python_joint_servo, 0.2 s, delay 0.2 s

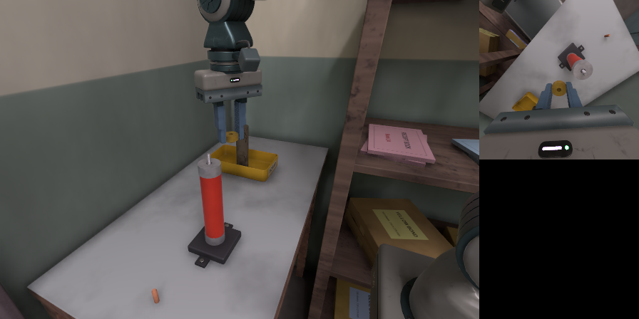R joints 15 7 6 107 -2 65 -152, 475 -70 249, 1 -1 -100, 58 81 -1, 27. Torso joints 418. Camera 255 323 424, 41 -79 -46, -89 -45 -1
arm.servo_j([0.258, 0.122, 0.107, 1.870, -0.028, 1.141, -2.658])
arm.gripper.move(0.027)
torso.move(0.418)

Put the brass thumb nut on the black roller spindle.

arm.servo_j([0.208, 0.106, 0.163, 1.858, -0.022, 1.178, -2.739])
arm.gripper.move(0.017)
